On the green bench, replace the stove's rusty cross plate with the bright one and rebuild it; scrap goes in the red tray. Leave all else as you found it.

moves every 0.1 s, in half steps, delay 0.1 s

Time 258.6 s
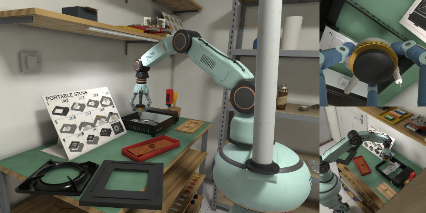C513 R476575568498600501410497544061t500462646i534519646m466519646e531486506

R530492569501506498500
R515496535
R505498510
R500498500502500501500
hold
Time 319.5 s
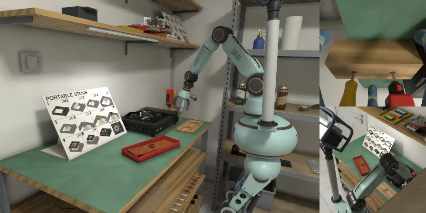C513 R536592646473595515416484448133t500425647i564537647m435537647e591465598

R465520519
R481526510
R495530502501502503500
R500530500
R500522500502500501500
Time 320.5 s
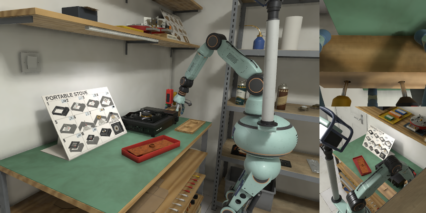C513 R530601650471594517416483448133t500425647i564537647m435537647e586472602

R495502502501500503500t500511502i487492503m514492503
R492502504503500503500t500503500i496498500m504498500
R490502505t500499499i498499499m503499499
R484502509501500503500m500500498
R474502514501500503500t500501499i499499499
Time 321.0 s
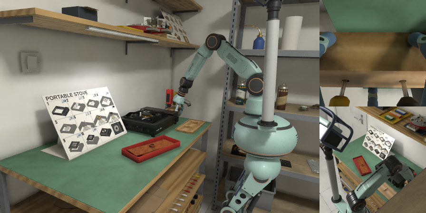C513 R528601651469593518417482448117t500432647i557533647m443533647e586473602

R465500519501500503500t500503500i496499500m503498500
R461502520501500503500t500516502i480491501m518490501
R456502522502500505500t500525501i468484499m528484499
R456502522t500520500i473488499m521488499
R456500522503498503500t500511500i485496500m515491499
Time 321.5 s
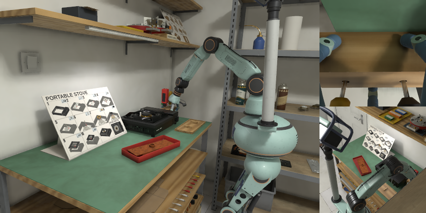C513 R519602655467592518417481447096t500442648i549521647m451529647e583478604

R453500523504498506500t500503499i492504500m510493499
R451502522504498508500t500499500i496507501m507495500
R451502522504500508500t500498500i498508501m505497500
R451502522505500508500t500497500i499509501m503498500
R449502524t500497500i500509500m502498500
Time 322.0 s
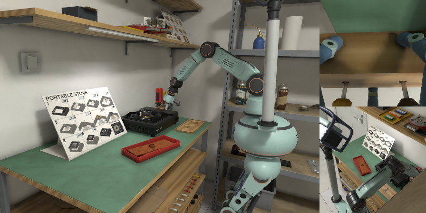C513 R508602661464591519419479446097t500442647i550520647m450530647e578485606

R449500522504500506500t500498500i499508500m501498500
R451500522t500498500i499508500m501499500
R452500521502498505500i499506500
R452500521m501499500
R453500519
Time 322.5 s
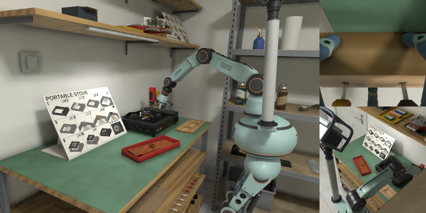C513 R495602667462590520420478444105t500438647i553526647m448530647e574495608

R453500519503500503500m501499500
R456500516i499504500
R460500509
R463500501500500504500
R465500498t500499500
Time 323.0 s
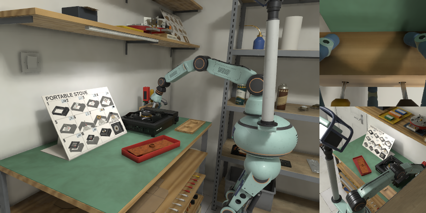C513 R483602671461590521420478444107t500437647i555527646m448530647e569507609

R465500496
R467502496501500503500t500501500
R467502496503500503500
R467502496
R466502494
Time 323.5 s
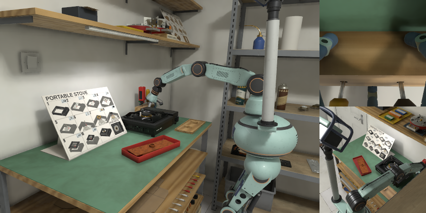C513 R475602670459589521421477443108t500435646i555528646m447530647e566515608

R467502496
R475502497
R487502500
hold
hold
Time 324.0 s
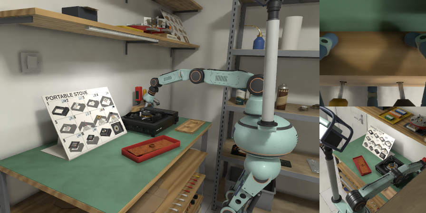C513 R469602669459589521421477443109t500435646i555528646m447530647e564527607

hold
Rt500501501i499503501m501500500
Rt500498501i502505501m497503500
Rt500495500i505507500m493505500
Rt500495500i505506500m492505500
Rt500496500i504506500
Rt500497500
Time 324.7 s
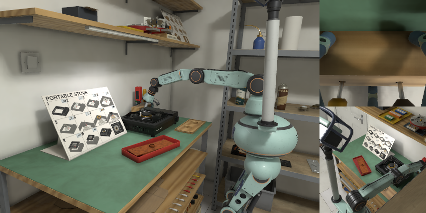C513 R469602669459589521421477443121t500431647i560533647m441534647e564527607

Ri501503500
R500500500t500500499
Rt500501500
Ri499501500
R503500499
R507498498i498501500
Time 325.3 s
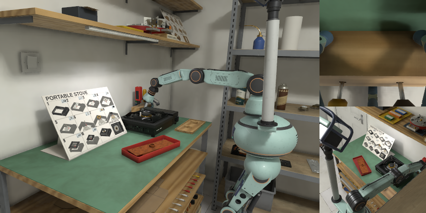C513 R469602669459589522421477443127t500429647i563536647m439535647e564526607

R510484497500498500500i498500500
R507464498i499499500
R506450500i500498500
R504444500
R512436496
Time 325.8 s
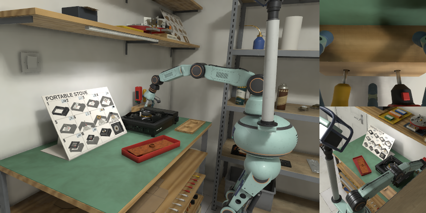C513 R470596669458588521422477442126t500429647i561536647m439535647e565517606

R522430491499500497500
R540432483498500495500
R557440474495500490500
R570456462491500484500
R579470448490502481500
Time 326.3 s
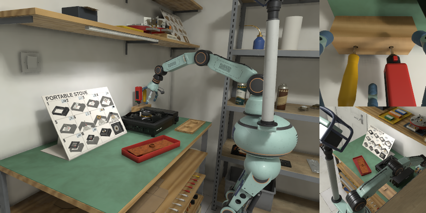C513 R479578665461590520421479443126t500429647i561535647m439535647e570495603

R557482427489506483500
R521492403488510485500
R492500388490514488500
R480502382491516490500
R477502385493516491500
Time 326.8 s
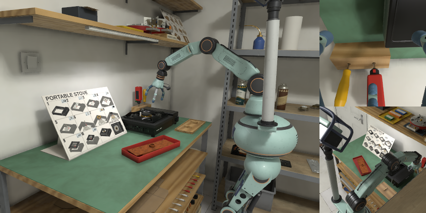C513 R490574643474596514415484451126t500429647i562535647m439535647e574479593

R476500382493518491500
R477500385492518493500
R476502387492516493500
R477502385493516491500
R477502385495516492500
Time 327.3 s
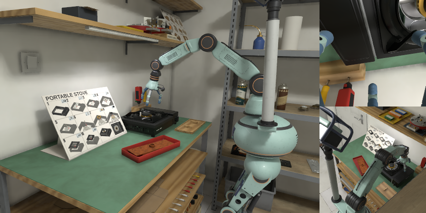C513 R483574611483598511407488466126t500429647i562535647m439535647e569477579

R477504385494516493500
R477504385491516495500
R475504384492516493500
R475504388492514493500
R477504385492514493500
